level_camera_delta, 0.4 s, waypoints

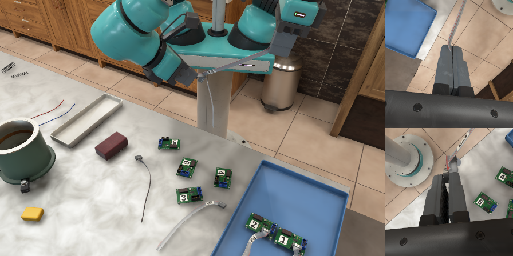R -14 368 566, 63 71 31, 45 -1 -89, 5. L 167 276 518, -15 99 3, 18 -1 98, 0. Camera 1395, -1 68 73, 100 1 0

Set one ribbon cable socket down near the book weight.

R499499501500500500495 L549503466497499484500
